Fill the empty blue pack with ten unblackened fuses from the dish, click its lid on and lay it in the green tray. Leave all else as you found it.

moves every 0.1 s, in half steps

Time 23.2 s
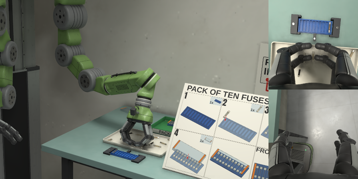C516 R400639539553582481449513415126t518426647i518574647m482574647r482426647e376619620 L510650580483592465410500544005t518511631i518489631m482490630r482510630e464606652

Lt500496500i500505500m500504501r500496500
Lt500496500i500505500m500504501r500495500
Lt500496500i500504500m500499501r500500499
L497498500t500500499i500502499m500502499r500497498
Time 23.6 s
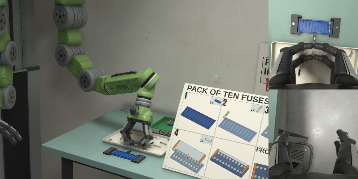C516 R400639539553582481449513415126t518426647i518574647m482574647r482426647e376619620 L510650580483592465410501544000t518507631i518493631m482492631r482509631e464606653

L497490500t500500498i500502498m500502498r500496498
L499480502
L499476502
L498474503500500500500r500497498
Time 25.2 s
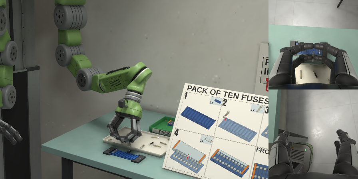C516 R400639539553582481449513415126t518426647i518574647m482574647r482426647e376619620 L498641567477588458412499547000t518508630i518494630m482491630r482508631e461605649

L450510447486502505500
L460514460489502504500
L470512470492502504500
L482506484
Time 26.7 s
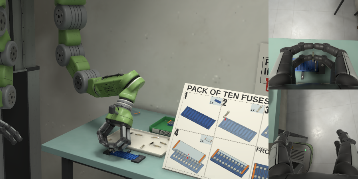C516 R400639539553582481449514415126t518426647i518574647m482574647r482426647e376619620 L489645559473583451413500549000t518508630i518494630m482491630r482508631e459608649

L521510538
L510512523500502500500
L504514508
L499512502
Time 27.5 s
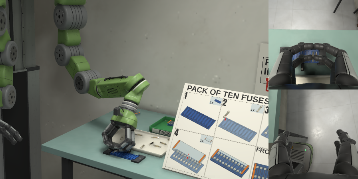C516 R400639539553582481449513415126t518426647i518574647m482574647r482426647e376619620 L492648566471582451414500551000t518508630i518494630m482491631r482508630e459609652

L502502507
Lt500501500i500499500m500501499r500499500
Lt500504500i500495500m500497499r500503500
Lt500506501i500492501m500495500r500506501
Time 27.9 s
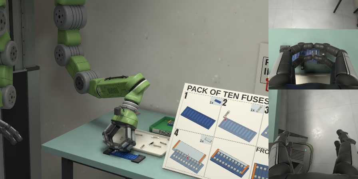C516 R400639539553582481449513415126t518426647i518574647m482574647r482426647e376619620 L493648566471582451414500551000t518508630i518493630m482491631r482508630e459609652

Lt500506501m500494501r500507501
Lm500496501r500507502
L497500500i500498500r500506502
Lr500506502
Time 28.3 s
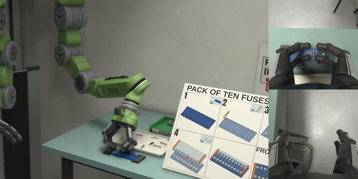C516 R400639539553582481449513415126t518426647i518574647m482574647r482426647e376619620 L493648566471582451414500550012t518515631i518486631m482486631r482513630e459609652

hold
hold
hold
hold
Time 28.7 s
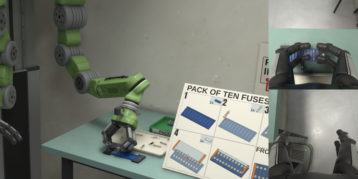C516 R400639539553582481449513415126t518426647i518574647m482574647r482426647e376619620 L493648566471582451414500551013t518515631i518486631m482485631r482516630e459609652

Lr500502502
hold
Lr500501502
hold
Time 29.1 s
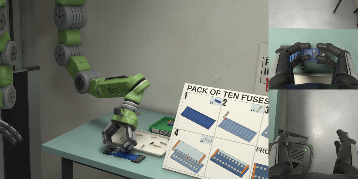C516 R400639539553582481449513415126t518426647i518574647m482574647r482426647e376619620 L493648566471582451414500551013t518515631i518486631m482485631r482516630e459609652

Lr500501502
Lr500501502
hold
Lr500501502
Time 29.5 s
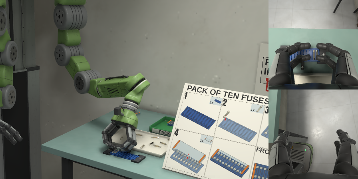C516 R400639539553582481449513415126t518426647i518574647m482574647r482426647e376619620 L493648566471582451414500550013t518515631i518486631m482485631r482515630e459609652

Lr500501502
hold
hold
hold
L499492502
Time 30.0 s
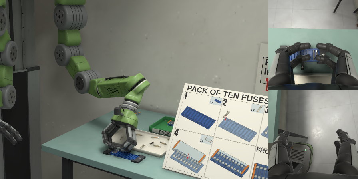C516 R400639539553582481449513415126t518426647i518574647m482574647r482426647e376619620 L493648566471582451414500550013t518515631i518486631m482485631r482514631e459609652

L500482503
L520474510505498496500
Re500498500 L543472523510494493500r500499499e521488488
L564474531513492492500
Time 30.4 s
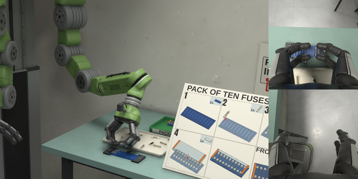C516 R400639539553582481449513415126t518426647i518574647m482574647r482426647e376619620 L497644568474585454413500549013t518515631i518486631m482485631r482516632e461607651

L573478535516490492500
L572488534516490492500
L564498531513490492500r500500499
L549508525512492494500
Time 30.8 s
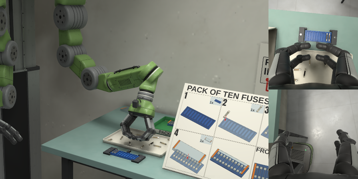C516 R400639539553582481449513415126t518426647i518574647m482574647r482426647e376619620 L512642575481590461410500543013t518515631i518486631m482485631r482515631e468603649

L537510518508494496500
L520508510505496496500
hold
hold
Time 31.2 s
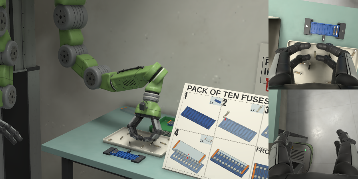C516 R400639539553582481449513415126t518426647i518574647m482574647r482426647e376619620 L517644577484592464408500540013t518515631i518486631m482485631r482515630e470602648

hold
hold
hold
L494512505
L488526509
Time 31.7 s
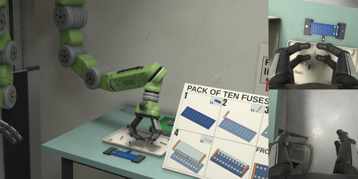C516 R400639539553582481449513415126t518426647i518574647m482574647r482426647e376619620 L517644577484592464408500540013t518515631i518486631m482485631r482515630e469603649

L488530509
L495524504
L497518500
L499514502
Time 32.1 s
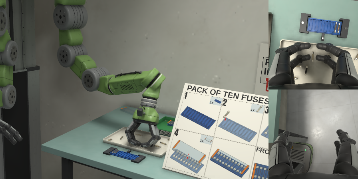C516 R400639539553582481449513415126t518426647i518574647m482574647r482426647e376619620 L516650578484592465408500540013t518515631i518486631m482485631r482515630e468605650

hold
hold
Lt500497500i500503500m500502501r500498501
Lt500495500i500505500m500504501r500496501
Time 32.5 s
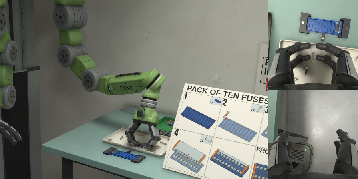C516 R400639539553582481449513415126t518426647i518574647m482574647r482426647e376619620 L516651578485592464408500540011t518513631i518487631m482486630r482515630e468605650

Lt500495500i500505500
Lt500496500i500505500m500505500r500495500
Lt500496500i500505500m500505500r500495500
Lt500496500i500505500m500505500r500495500
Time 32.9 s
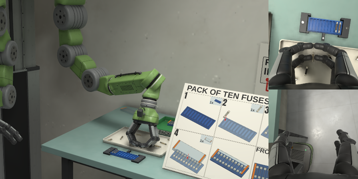C516 R400639539553582481449513415126t518426647i518574647m482574647r482426647e376619620 L516651578485592464408500540000t518508631i518493631m482491630r482510630e468605650

Lt500496500i500504500m500505500r500495500
Lm500501500r500495500
Lt500499498i500503497m500503498r500497498
L497496500i500504497
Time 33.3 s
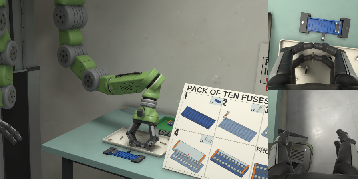C516 R400639539553582481449513415126t518426647i518574647m482574647r482426647e376619620 L516650578485592464408500540000t518507631i518494631m482491631r482508631e468605650

L499486502
L499478502
L499476502
L497476500
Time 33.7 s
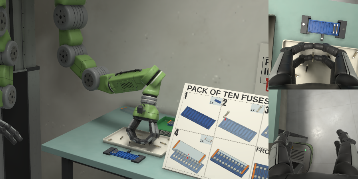C516 R400639539553582481449513415126t518426647i518574647m482574647r482426647e376619620 L516647578484592464408500540000t518507630i518494630m482492631r482508630e468604650

L499476502
L499484502
hold
hold
hold
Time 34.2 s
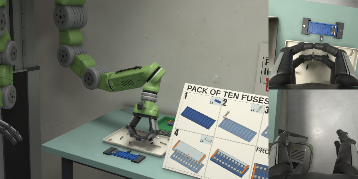C516 R400639539553582481449513415126t518426647i518574647m482574647r482426647e376619620 L516644578484592464408500540000t518507630i518494630m482492631r482508630e468603650

L486492489497502500500
L471484475495504504500
L452482461492506504500
L442484451491506506500
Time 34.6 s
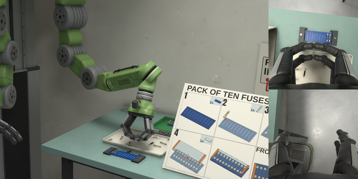C516 R400639539553582481449513415126t518426647i518574647m482574647r482426647e376619620 L509642572481590461410500543000t518507630i518494630m482492631r482508630e467603649

L433488442489506504500
L430494440488508506500i500502498
L432506444488508506500
L442512451488506506500t500499499
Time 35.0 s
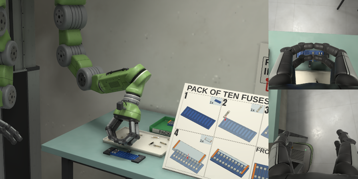C516 R400639539553582481449513415126t518426647i518574647m482574647r482426647e376619620 L495641560476587456412500547000t518507630i518494630m482492631r482508630e462603646

L455514461489504504500
L466512472
L481506486496502502500
hold
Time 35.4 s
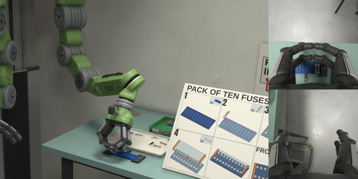C516 R400639539553582481449513415126t518426647i518574647m482574647r482426647e376619620 L489644555473584453413500549000t518507630i518494630m482492631r482508630e460605645

hold
hold
hold
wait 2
L509506522500502500500
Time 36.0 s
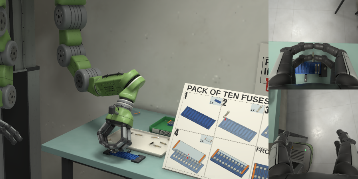C516 R400639539553582481449513415126t518426647i518574647m482574647r482426647e376619620 L489643555473584453413500549000t518507630i518494630m482492631r482508630e460605645

L519512542500504500500
L522514547
L517512538500504500500t500498499i500503499
L509514522
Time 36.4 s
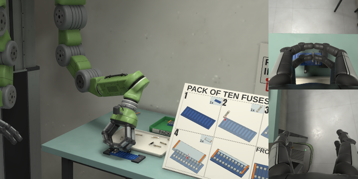C516 R400639539553582481449513415126t518426647i518574647m482574647r482426647e376619620 L493646563472584453414500551000t518507630i518494630m482492631r482508630e460606649

L504514508
L499510502t500499499
L499506502
L501502506
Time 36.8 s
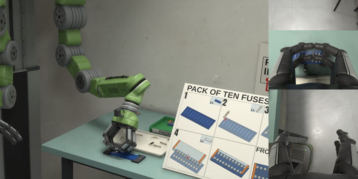C516 R400639539553582481449513415126t518426647i518574647m482574647r482426647e376619620 L493648563472584454414500552000t518507630i518495630m482491631r482508630e460607650

L503500510i500502499
L503500510
hold
L500502503t500501500i500499499m500501499r500499499
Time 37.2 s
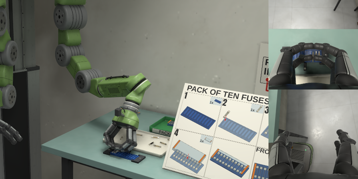C516 R400639539553582481449513415126t518426647i518574647m482574647r482426647e376619620 L494648565472584454414500551000t518508630i518495630m482491631r482508630e460607650

Lt500505500i500494500m500497499r500503500
Lt500507501i500491501m500494500r500506501
hold
Lr500507502
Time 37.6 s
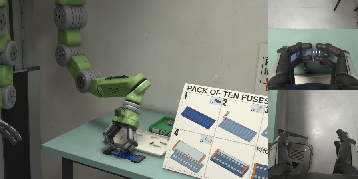C516 R400639539553582481449513415126t518426647i518574647m482574647r482426647e376619620 L494649565472584454414500551010t518514631i518487631m482487630r482511629e461607650

Li500498500
Lr500506502
hold
hold
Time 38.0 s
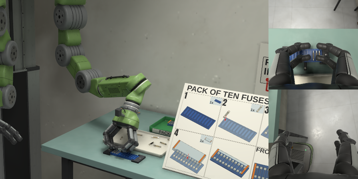C516 R400639539553582481449513415126t518426647i518574647m482574647r482426647e376619620 L494649565472584454414500551013t518515631i518486631m482486631r482515630e461607650

hold
Lr500503503
hold
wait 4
Lr500502503
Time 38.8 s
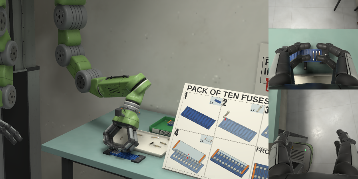C516 R400639539553582481449513415126t518426647i518574647m482574647r482426647e376619620 L494648565472584454414500551013t518515631i518485631m482486631r482515630e461607650

hold
hold
hold
hold
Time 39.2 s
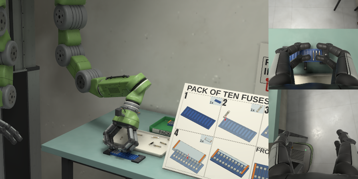C516 R400639539553582481449513415126t518426647i518574647m482574647r482426647e376619620 L494648565472584454414500551013t518515631i518485631m482486631r482514631e461607650

hold
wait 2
L497492500
L496482505
L497472530504498498500r500502501
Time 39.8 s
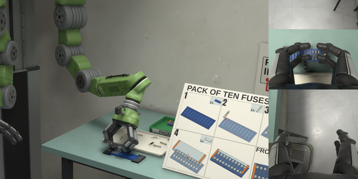C516 R400639539553582481449513415126t518426647i518574647m482574647r482426647e376619620 L494646566472584454414499551013t518515631i518485631m482486631r482517633e461607650

L499468562509494494500r500499499
L499472587513492492500r500498498
L500478600516492492500
L501490601516492492500
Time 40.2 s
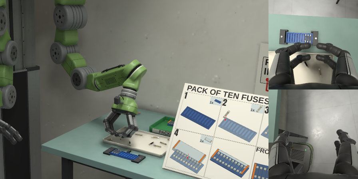C516 R400639539553582481449513415126t518426647i518574647m482574647r482426647e376619620 L494642581479589459412500547013t518515631i518485631m482486631r482515631e455606658

L503502592516492492500r500499499
L505512574514494495500
L502514554511496496500
L500510530
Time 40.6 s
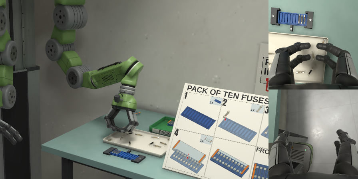C516 R400639539553582481449513415126t518426647i518574647m482574647r482426647e376619620 L495643596484593466409500543013t518515631i518485631m482486631r482515631e449607666

hold
hold
hold
hold
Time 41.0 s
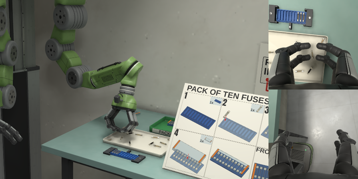C516 R400639539553582481449513415126t518426647i518574647m482574647r482426647e376619620 L495644598485593467409500542013t518515631i518485631m482486631r482515631e449607666

L500506503500508500500
L500512503500518500500
L499516504500522500500
L498516503500522500500
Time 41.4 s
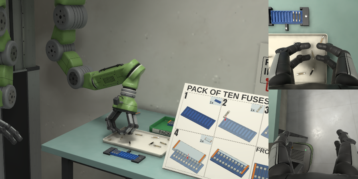C516 R400639539553582481449513415126t518426647i518574647m482574647r482426647e376619620 L495646598482593469414500551013t518515631i518485631m482486631r482515631e450607665

L499518502500514500500
L499522502
L499520502
L499514502
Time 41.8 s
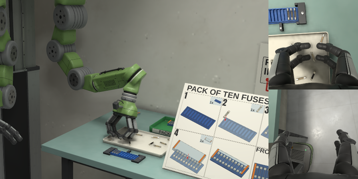C516 R400639539553582481449513415126t518426647i518574647m482574647r482426647e376619620 L495651598480593470417500556013t518515631i518485631m482486630r482515630e450608665

L499506502
hold
hold
Lt500497500i500503500m500502501r500498501
Lt500495500i500505500m500504501r500496501
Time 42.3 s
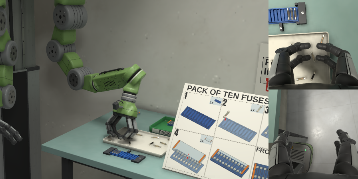C516 R400639539553582481449513415126t518426647i518574647m482574647r482426647e376619620 L495651598480593470417500556013t518514631i518486631m482486630r482515630e450609665

Li500505500
Lt500496499i500505499m500505500r500495500
L499506502t500496500i500505500m500505500r500495500
Lt500496500i500505500m500505500r500495500
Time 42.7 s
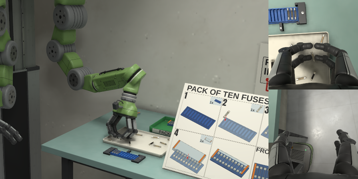C516 R400639539553582481449513415126t518426647i518574647m482574647r482426647e376619620 L495651598480593470417500556002t518509631i518491630m482489630r482511630e450609665

Lt500496500i500504500m500505500r500495500
Lt500497500m500502501
L498504503t500499498i500503498m500502499r500498499
L498496503m500503498r500497498
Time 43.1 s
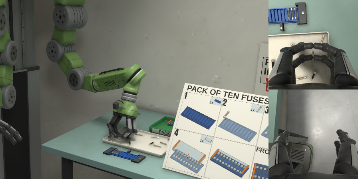C516 R400639539553582481449513415126t518426647i518574647m482574647r482426647e376619620 L495651598480593470417500556000t518506631i518493631m482491631r482508631e450609665

L498486503r500498498
L499478502i500503498
L498476499
L497476500
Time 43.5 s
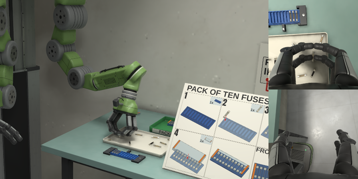C516 R400639539553582481449513415126t518426647i518574647m482574647r482426647e376619620 L495647598480593470417500556000t518507630i518494630m482492630r482509630e451607665

L499476502
L499484502
hold
hold
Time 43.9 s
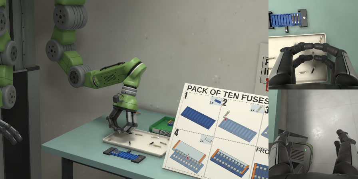C516 R400639539553582481449513415126t518426647i518574647m482574647r482426647e376619620 L495644598480593470417500556000t518507630i518494630m482492630r482509630e451606665

L496490479497500500500
L491482453495500504500
L487478425491498506500
L484480408490498507500
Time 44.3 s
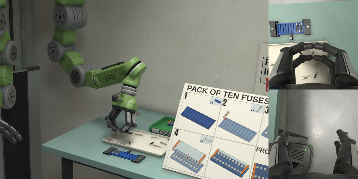C516 R400639539553582481449513415126t518426647i518574647m482574647r482426647e376619620 L494642592478592468417500556000t518507630i518494630m482492630r482509630e453604661

L483488397487498508500
Re500498500 L482496391487498508500e525504447
L484506395487496508500
L487512405488496506500
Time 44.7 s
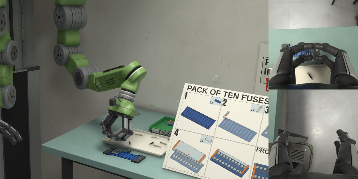C516 R400639539553582481449514415126t518426647i518574647m482574647r482426647e376619620 L490641568473588460416499555000t518507630i518494630m482492630r482509630e459604650

L488516423489498504500
L491514446490498503500
L495508471
hold
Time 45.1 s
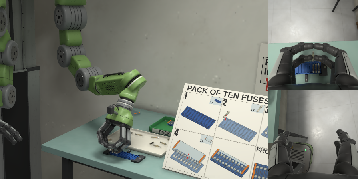C516 R400639539553582481449513415126t518426647i518574647m482574647r482426647e376619620 L488644555471585456416499554000t518507630i518494630m482492630r482509630e461603644

hold
hold
hold
hold
hold
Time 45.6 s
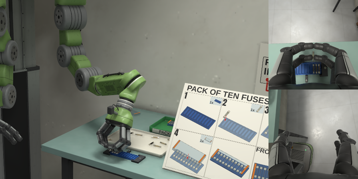C516 R400639539553582481449513415126t518426647i518574647m482574647r482426647e376619620 L488644555471585455416500554000t518507630i518494630m482492630r482509630e461604644

L517506520500498500500
L531514539500496500500
L535514544
L527512533500496500500
